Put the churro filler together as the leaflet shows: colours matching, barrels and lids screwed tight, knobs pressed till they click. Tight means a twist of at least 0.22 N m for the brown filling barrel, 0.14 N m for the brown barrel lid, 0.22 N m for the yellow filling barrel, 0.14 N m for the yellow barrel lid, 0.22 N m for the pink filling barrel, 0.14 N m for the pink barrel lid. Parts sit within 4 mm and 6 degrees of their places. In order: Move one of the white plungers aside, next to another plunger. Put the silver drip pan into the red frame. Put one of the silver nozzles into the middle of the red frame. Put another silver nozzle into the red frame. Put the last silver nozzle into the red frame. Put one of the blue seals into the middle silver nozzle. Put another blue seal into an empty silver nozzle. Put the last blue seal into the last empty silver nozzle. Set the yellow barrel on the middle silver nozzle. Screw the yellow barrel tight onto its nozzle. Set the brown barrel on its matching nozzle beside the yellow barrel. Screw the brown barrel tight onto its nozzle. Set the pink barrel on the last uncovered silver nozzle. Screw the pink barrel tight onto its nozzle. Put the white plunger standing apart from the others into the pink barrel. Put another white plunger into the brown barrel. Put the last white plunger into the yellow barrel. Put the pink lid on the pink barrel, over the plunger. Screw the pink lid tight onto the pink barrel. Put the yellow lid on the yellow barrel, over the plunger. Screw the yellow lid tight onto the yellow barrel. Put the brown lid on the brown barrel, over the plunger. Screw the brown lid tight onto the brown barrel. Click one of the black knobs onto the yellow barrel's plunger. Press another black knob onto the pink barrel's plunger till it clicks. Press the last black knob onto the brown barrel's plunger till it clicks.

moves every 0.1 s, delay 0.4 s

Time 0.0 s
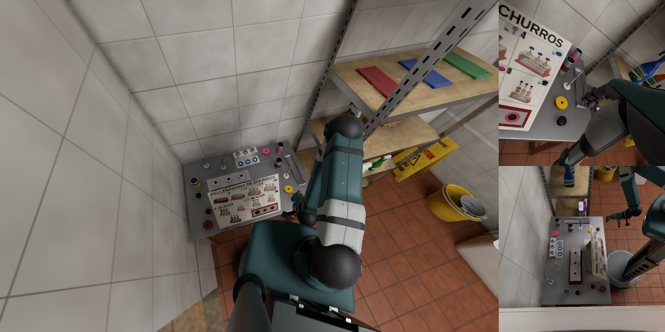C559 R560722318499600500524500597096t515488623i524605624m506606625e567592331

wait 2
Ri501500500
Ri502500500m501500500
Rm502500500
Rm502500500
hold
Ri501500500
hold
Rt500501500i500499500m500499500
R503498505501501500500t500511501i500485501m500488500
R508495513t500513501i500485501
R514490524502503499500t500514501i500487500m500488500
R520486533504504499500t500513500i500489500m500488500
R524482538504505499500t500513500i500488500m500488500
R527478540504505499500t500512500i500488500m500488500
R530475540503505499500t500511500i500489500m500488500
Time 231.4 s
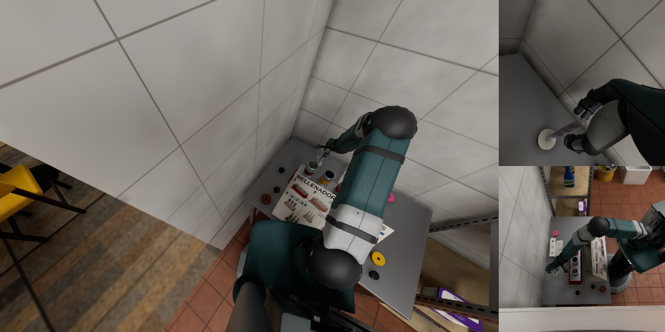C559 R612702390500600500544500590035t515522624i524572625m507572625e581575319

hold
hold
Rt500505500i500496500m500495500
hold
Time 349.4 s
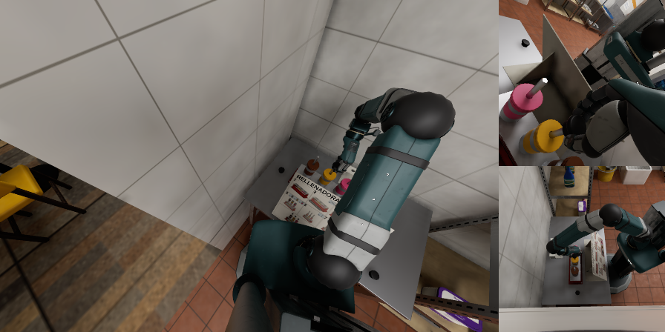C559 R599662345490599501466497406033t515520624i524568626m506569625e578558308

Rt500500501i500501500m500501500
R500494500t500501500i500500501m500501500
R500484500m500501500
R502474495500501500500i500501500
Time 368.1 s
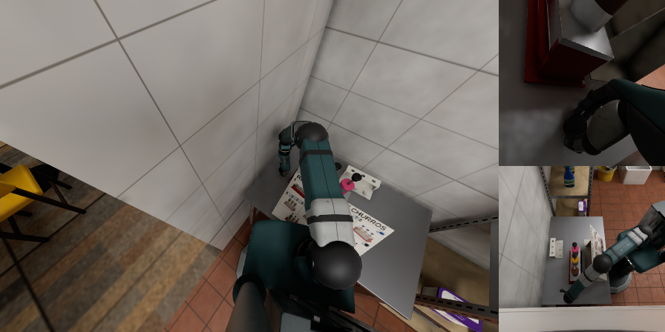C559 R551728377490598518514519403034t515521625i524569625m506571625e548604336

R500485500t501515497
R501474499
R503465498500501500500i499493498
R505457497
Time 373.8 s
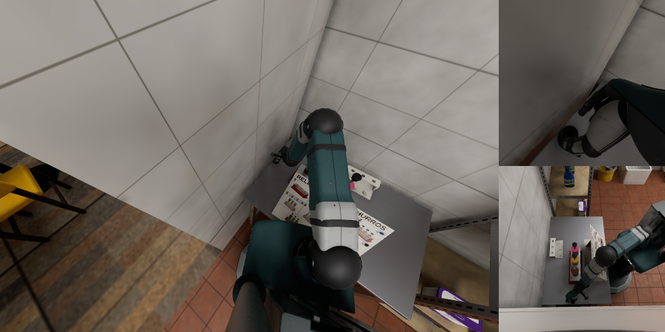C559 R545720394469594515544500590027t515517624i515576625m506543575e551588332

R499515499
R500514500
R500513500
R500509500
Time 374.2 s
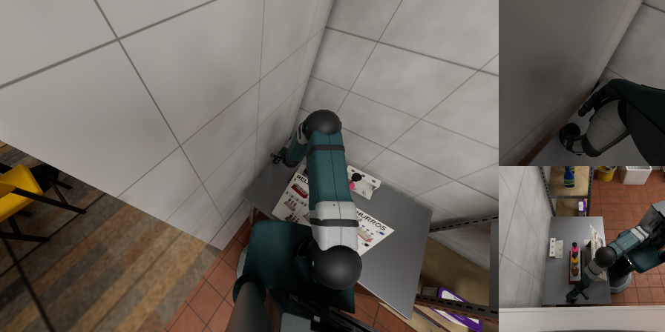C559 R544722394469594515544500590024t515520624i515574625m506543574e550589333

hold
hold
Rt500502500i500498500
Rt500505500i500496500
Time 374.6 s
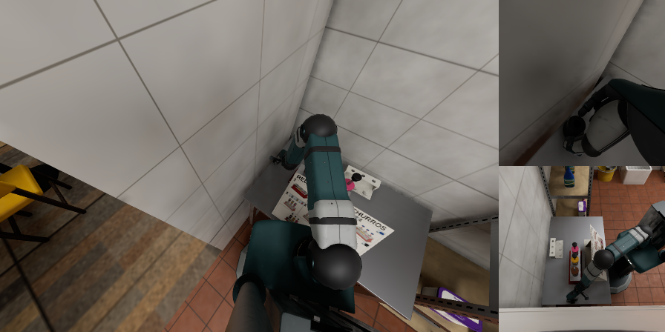C559 R544728394469594515543500590025t515519624i515575625m506543574e550595334

hold
Rt500505500i500496500
Rt500504500i500496500
Rt500504500i500496500
Rt500504500i500496500
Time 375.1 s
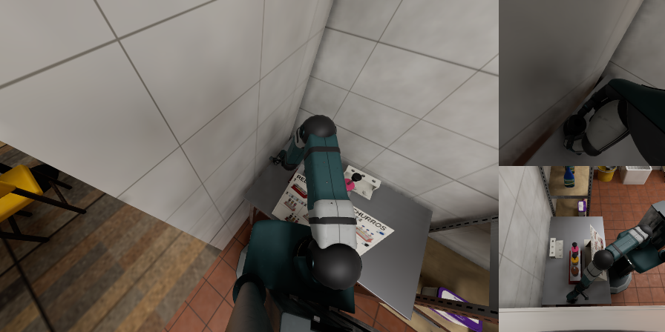C559 R544728394469594515544500590020t515522624i516571625m506543574e550595334

Rt500505500i500496500
Rt500501500i500499500
Rt500506498i500494498m500500499
Rt501511497i501489497m500500497
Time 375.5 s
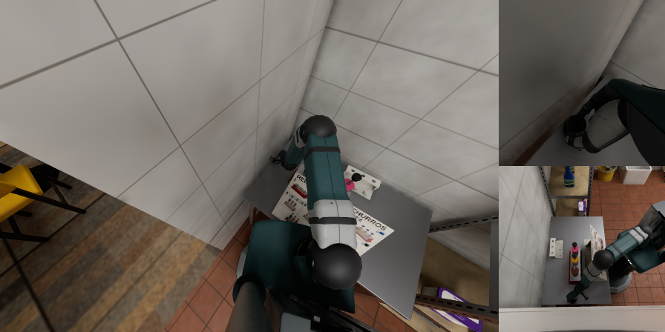C559 R544728394469594515544500590014t515527625i516568625m506543574e550595334

Rt501513496i501488496
Rt501513497i502488497m500500497
Rm500500497
Rm500500497
Rm500500497
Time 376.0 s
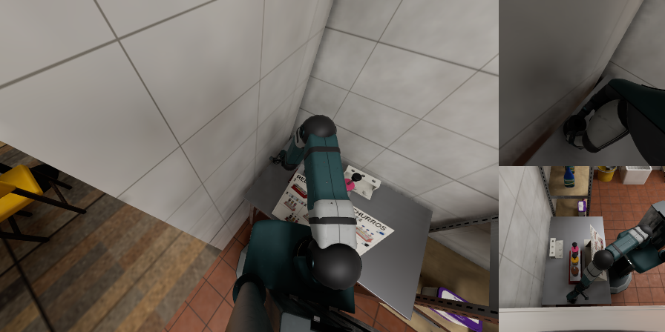C559 R544728394469594515544500590012t515528624i515566625m506543571e550595334

hold
Ri501487497m500500497
R500493500
R500484500m500500497
R500472500
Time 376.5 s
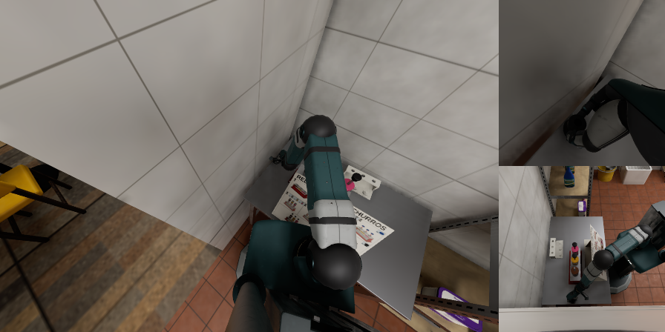C559 R544728394469594515544500590011t515529624i516566625m507544567e550595334

R500462499
R499452498500498499500m500501499
R497447496500496497500
R493455490501491493500
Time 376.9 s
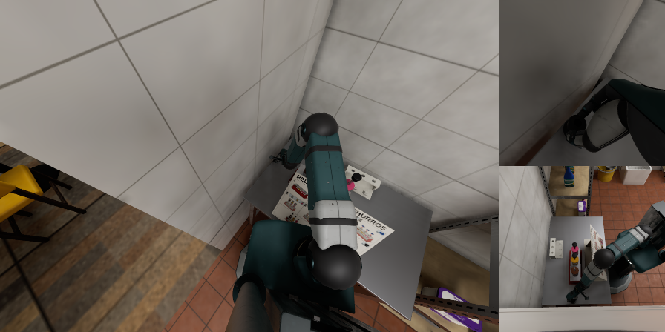C559 R544722394469594515544500590012t515528624i515566625m507544564e550590333

R488469483503485489500
R485484479504482486500
R485493478505481485500
R485498478505481485500
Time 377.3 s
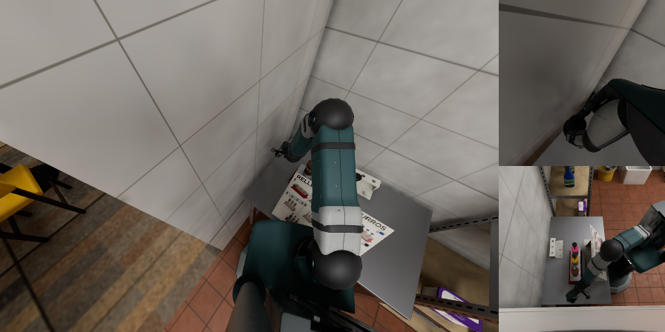C559 R544704393471595515540498592012t515529624i515566625m507544563e550576327

R485500478505482486500
R484501478505482486500
R485501478505482485500
R485500478505482485500
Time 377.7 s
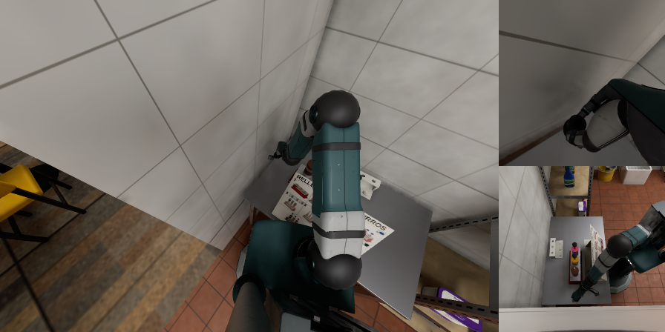C559 R538698383489598516510485598012t515528624i515566625m507545563e546566322

R485500478506482485500
R485501478506482485500
R486501477506482485500
R486503477507483485500
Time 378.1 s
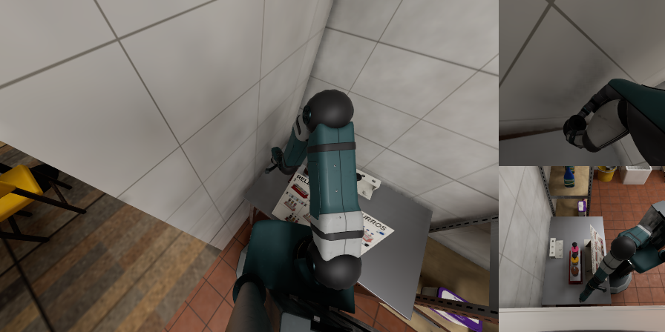C559 R534698375503598522484479597012t515528624i515566625m507545563e542566321

R486505477507483485500
R486510477507483485500t499512496
R486513477508483485500
R487519477508483485500
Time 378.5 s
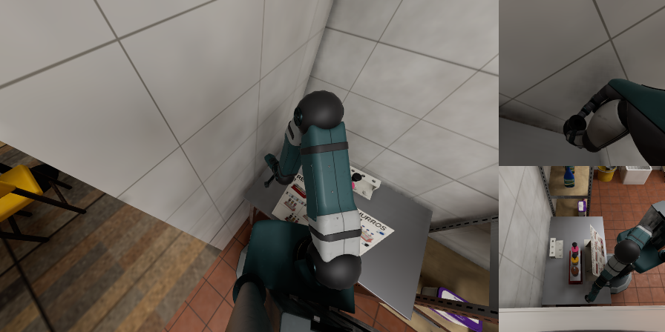C559 R529698366517593533455478587012t515528624i515566625m507545563e537566321

R488524477508483485500
R488530478509483486500
R488534478509484486500t502512497
R488535478509484486500
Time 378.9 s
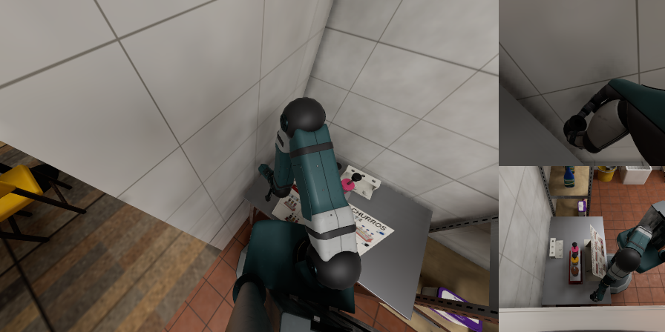C559 R523703356527582550428482567012t514528624i515566625m507545563e529575325

R489533479509485487500
R491528482508487489500
R493521487506491492500
R496512492503495496500
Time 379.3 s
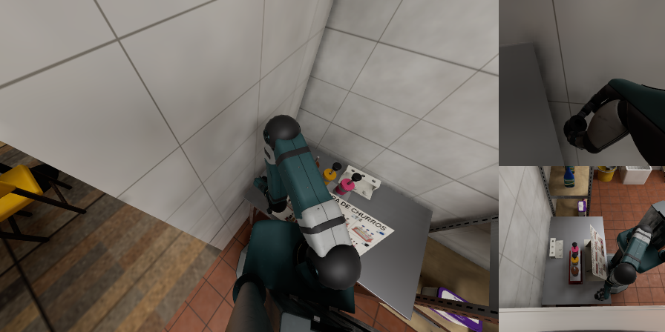C559 R518716348529569567412492547012t514528624i515566625m507545563e520596329

R498504497501498499500
hold
hold
R500503500
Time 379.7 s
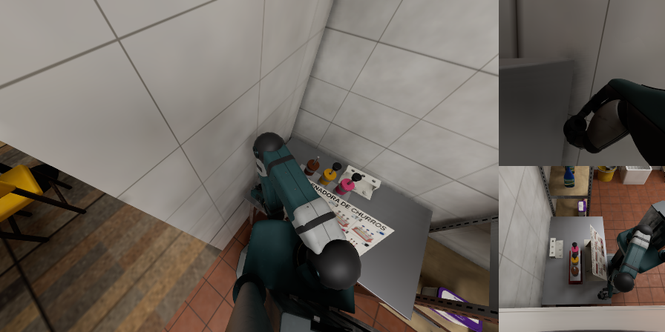C559 R516725343527559576406500534012t514528624i515566625m507545563e515610330

R500506500
R500506500
R500504500
R500503497
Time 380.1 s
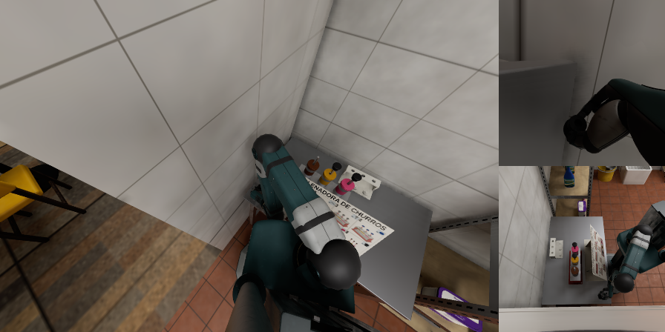C559 R515725343527559576406500533012t514528624i515566625m507545563e514610329

R499503495500499500500
R498503495
R498503495500499500500
R499503495500499500500
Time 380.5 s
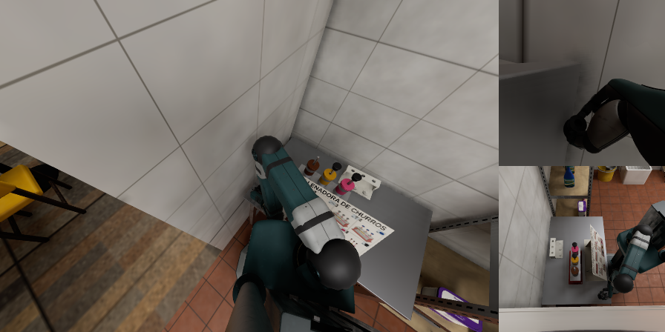C559 R515727342527559576406500533012t514528624i515566625m507545563e514613329

R499503495
R499502497500499500500
hold
R500500500
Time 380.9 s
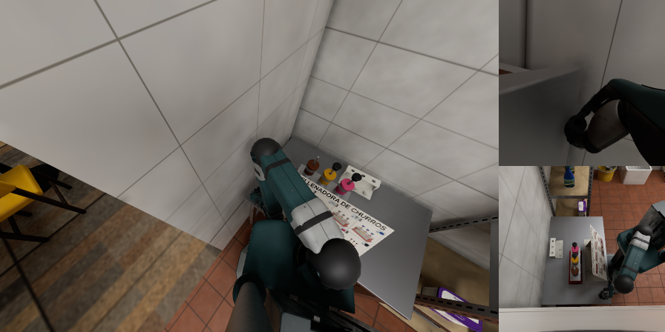C559 R514729340525559577405499532012t514528624i515566625m507545563e513615329

hold
R500500500499500500500
R500500500496501501500
R500500501494503502500
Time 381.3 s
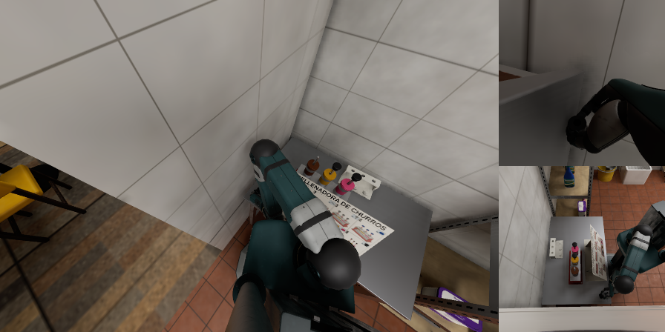C559 R514729340525559577405500531012t513528624i515566625m507545563e512616329

R500499501492504503500
R500499501490505503500t503512497i502487496
R500499502489506504500
R500499502489507505500
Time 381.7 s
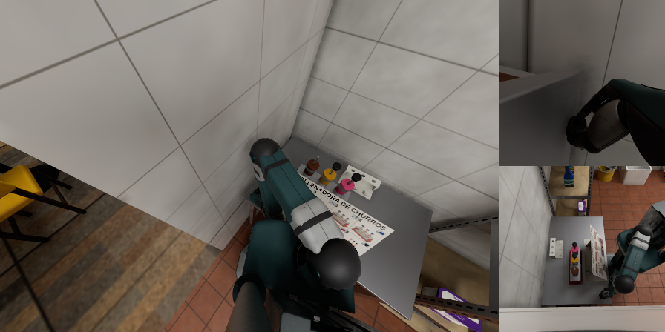C559 R514729340526561575405500532012t513528624i515566625m507545563e512615329

R500499502488508506500
R500499502487510506500
R500499503487511507500
R500499503487512508500
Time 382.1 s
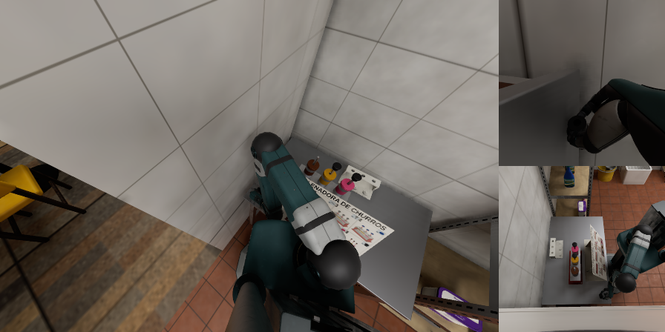C559 R514729340527572564408500539012t513528624i515566625m507545563e513607329

R500499503487514509500
R500499503486516509500
R501499503487517510500
R501499503488519511500
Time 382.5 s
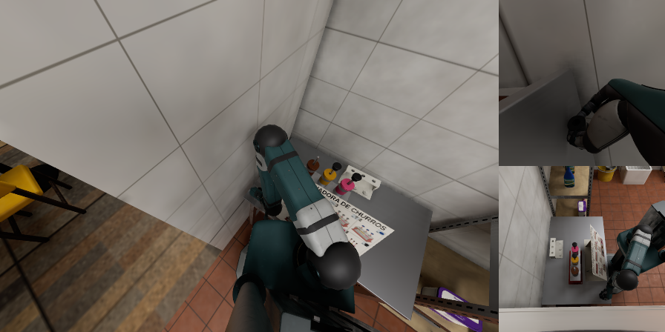C559 R514729340528585544416499554012t514528624i515566625m507545563e516597328

R501500503489521513500
R502500503490522513500
R502500502491523514500
R502500502492523514500
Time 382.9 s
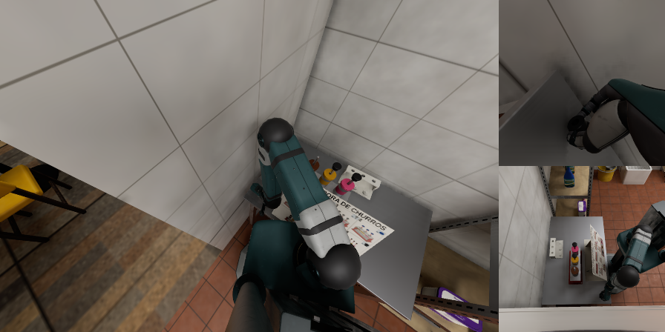C559 R514728340523594524429500570012t514528624i515566625m507545563e518592328

R503501502494523514500
R503501501495522514500
R503501500496521514500
R503502500497520514500
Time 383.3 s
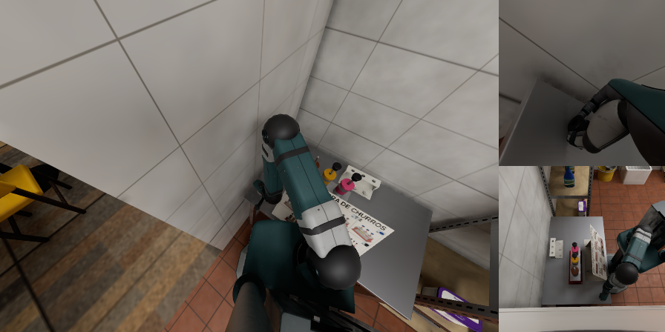C559 R514728341506600503459500591012t514528624i515566625m507545563e522589328

R503502499499518513500
R503502499500517512500
R503502499500515511500
R502501499501513511500
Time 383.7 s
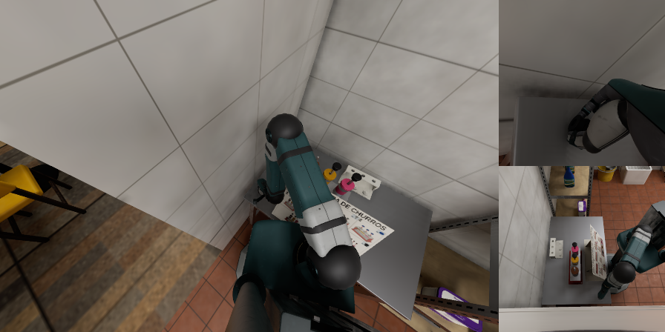C559 R515728341486599498488500599012t514528624i515566625m507545563e524590329

R502501499501511510500
R502501499501509508500
R501501499501505505500
hold
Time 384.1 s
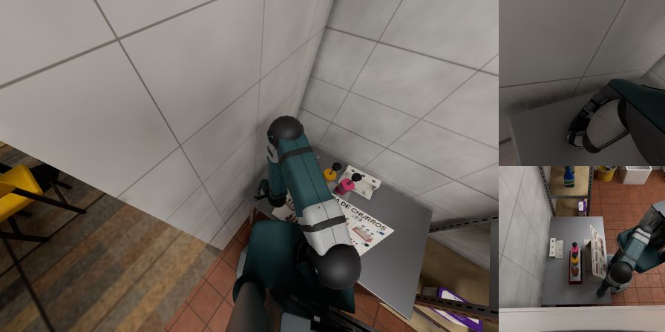C559 R515728341472596502508500600012t515528624i515565625m507545563e525593330

hold
hold
R500497500
R500494500500499499500
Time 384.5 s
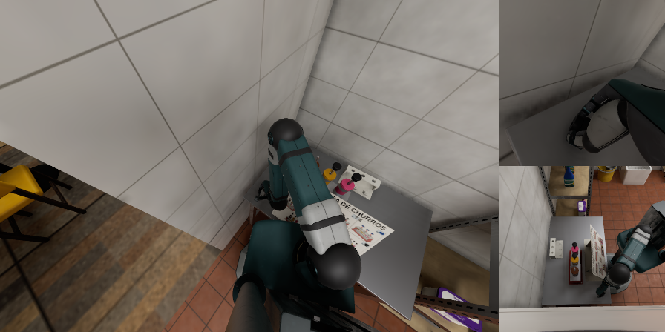C559 R515728341463593507519500598012t515528624i515565625m507545563e526596331

R500493501499494495500
R499494501499488490500
R499497501499482485500
R499498501500478482500
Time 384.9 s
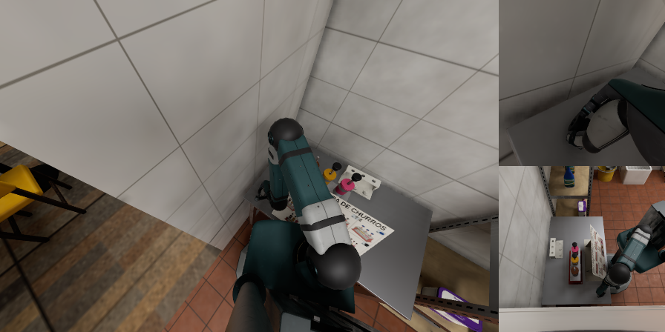C559 R515727341463593507519500598012t515528624i515565625m507545563e526595331

R499499501502474480500
R499500500504470479500
R499500499507467477500
R499501498510465477500
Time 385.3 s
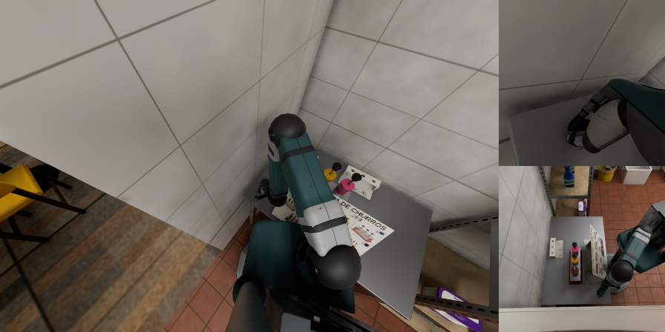C559 R516726341482598500496500600012t515528624i515565625m507545563e526588329

R500502496513466478500
R501503495516467479500
R502503496518471481500
R503504495519475483500
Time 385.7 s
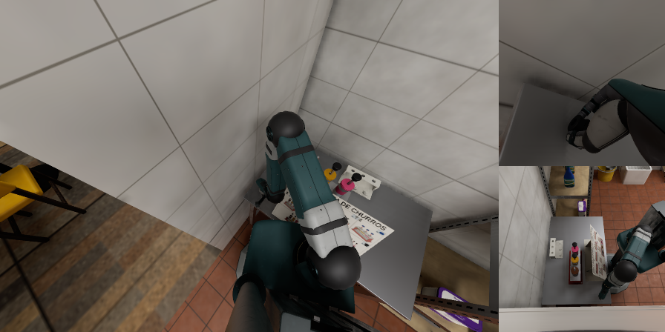C559 R517726341509599505457499590012t515528624i515565625m507545563e524586328

R503504495520479486500
R503504496520483488500
R504504497519486490500
R504504497517489491500
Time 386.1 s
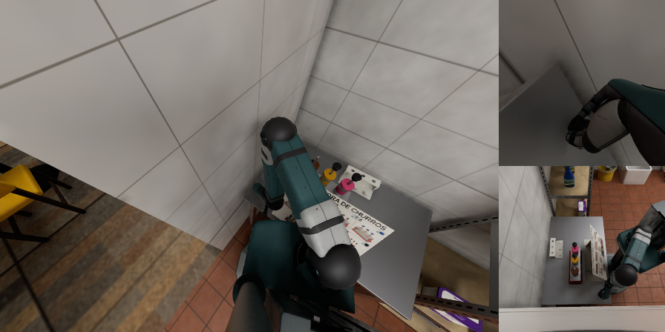C559 R518727341528589536422500563012t515528624i515565625m507545563e520592328

R503504497515492493500
R502504498513494495500
R502505499508497497500
R501506500503499499500
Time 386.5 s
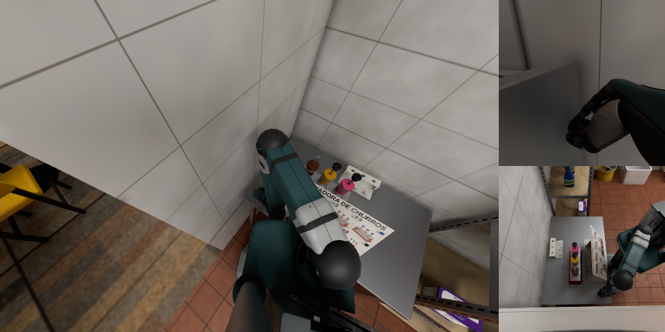C559 R519728340530570565410500543012t515528624i515565625m507545563e518605330

R500505499
R499505497
R499504497500499500500
R499503498
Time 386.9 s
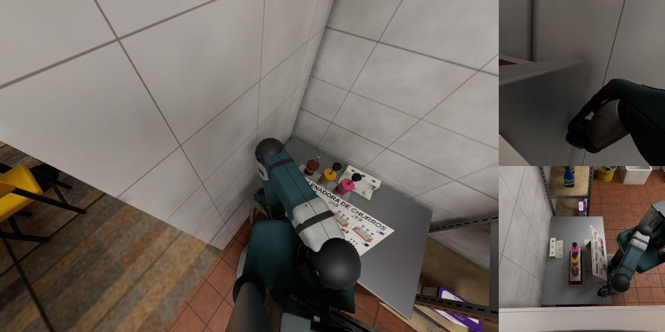C559 R520729340530557576407500536012t515528624i515565625m507545563e517617331

hold
hold
hold
Rt500506499i501494499
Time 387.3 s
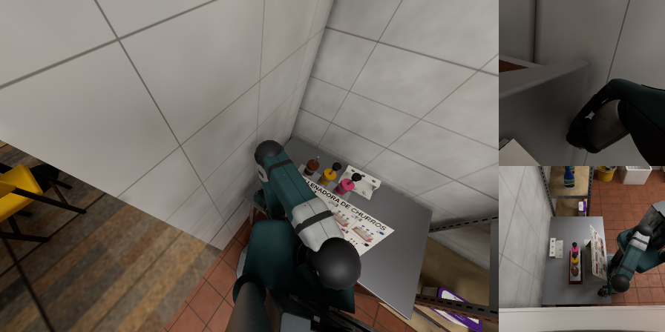C559 R520731339529557577406500535012t515528624i515565625m507545563e516619330

Rt501500500i500499500
Rt500498500i500502500
Rt500496500i500504500
Rt500490500i500511500m500499503
Rt501487500i500513500m500500506
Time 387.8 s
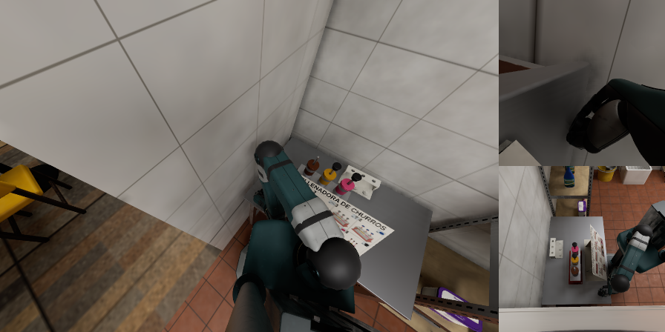C559 R520731339529557577406500535013t514528624i515566625m507545563e516620330

R500500500t501490500m500498507
Rm500500506
Rm500500505
hold
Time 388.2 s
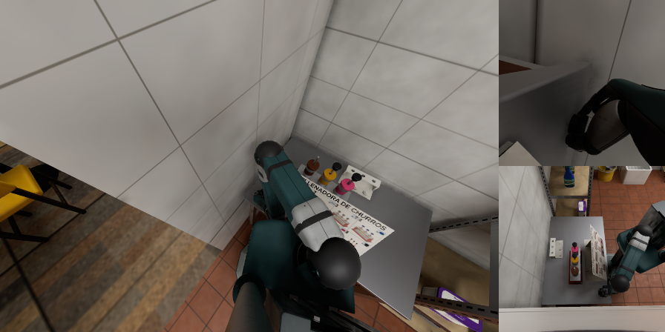C559 R520731339529557577406500535020t514523624i515571625m507544564e516620330

Rm500500502
hold
hold
R500489500
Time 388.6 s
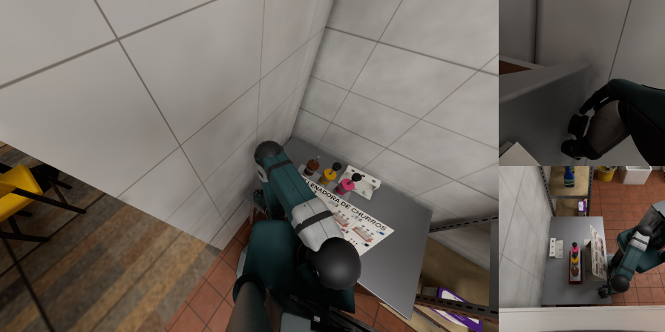C559 R520731339529557577406500535034t515513624i515581625m507543572e516620330

R500479500m500500501
R500474500498502502500
R501476500496503504500
R501485501
R500494500499501501500
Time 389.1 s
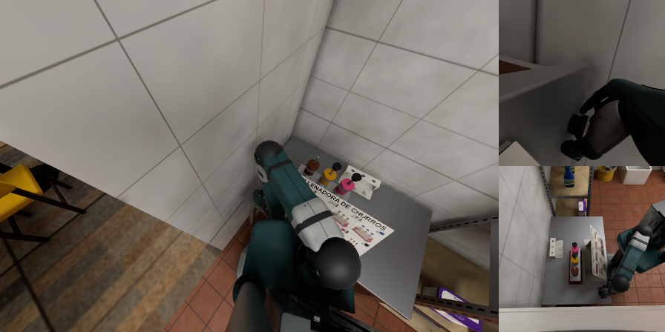C559 R520730339529557577406500535035t515513624i515581625m507543574e516618330

hold
R500500500
hold
Rt500498501i501504501m499500504
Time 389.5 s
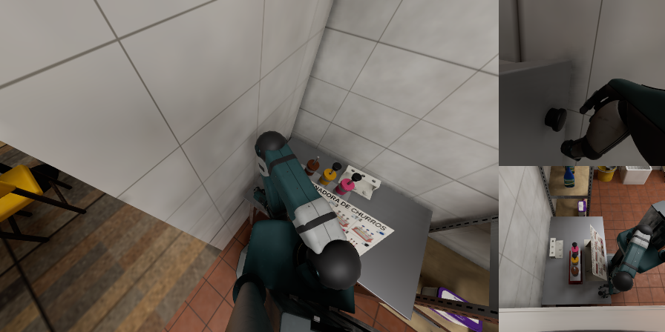C559 R520721339529561574407498538035t515513624i515581625m507543574e517607330

Rt500490501i503511501m499505522
Rt500482500i505520500m498528543
Rt500479498i506519498m499552543
Rt500484498i506513498m500555527
Rm503534507
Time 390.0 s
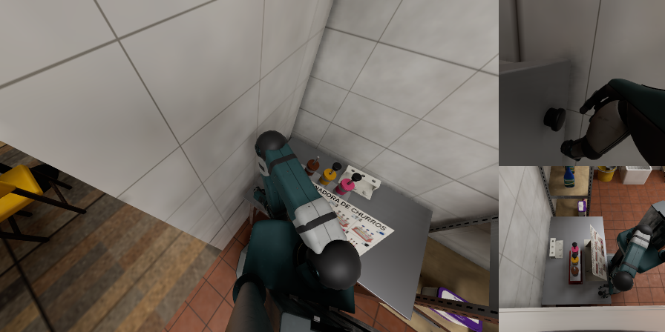C559 R520720339529561574407498538037t515511625i515583626m506543577e517607330

Rm502517500
hold
hold
hold
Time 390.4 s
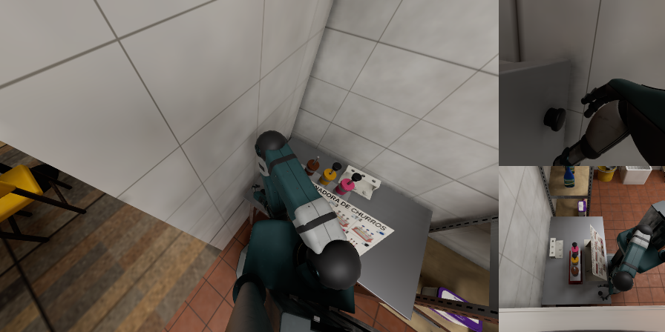C559 R520720339529561574407498538096t515489623i522605624m505596626e517607330

hold
R500497501496504504500t500504501i500496501m500498500
R500494502491508509500t500517502i500485501m500488500
R501491503486513514500
R501490503482517517500t500513500i500489500m500488500
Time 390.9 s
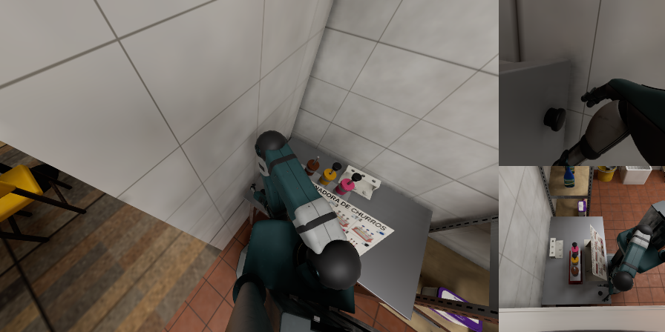C559 R520720339529561574407498538096t515488623i523606624m506606625e517607330

R501490504480521520500t500510500i500489500m500488500
R501491504479524521500t500504500i500495500m500488500
R502493504479526520500t500506500i500496500m500495500
R503495504480526519500t500499500i500501500
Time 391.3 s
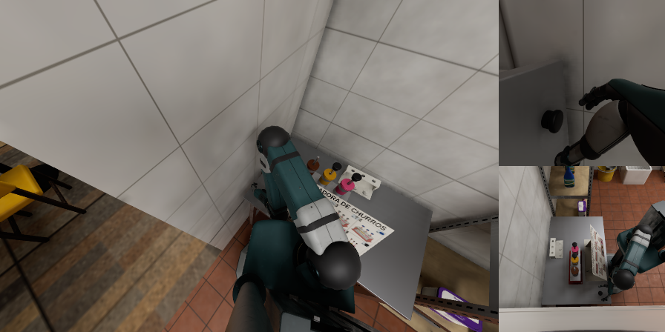C559 R520718339528575560414491551076t515503625i523592625m506595625e519596329

R502500504482526518500t500504500i500498500m500499500
R502504503484524515500t500502500i500497500m500497500
R502509503487519511500t500505500
R502510502491514508500t500499500i501500500m500499500
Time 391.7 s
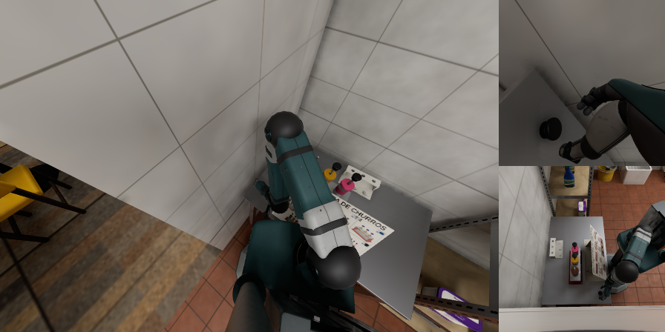C559 R520716339517595526440489579060t515510625i523585625m506584625e525582326

R501507501495508504500t500506499i500497499m500497499
Rt500499500i500499500m500499500
hold
hold
